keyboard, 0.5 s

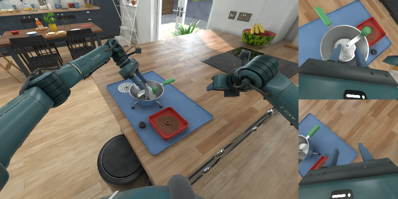R 277 312 420, 6 74 67, 100 0 -10, 61. L -30 360 526, 62 77 -16, -24 -1 -97, 42. Base. Head 11 41. Camera 486, 0 66 75, 100 0 0

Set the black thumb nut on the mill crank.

L> a19 r24 s75 k5 q23 j22 z4
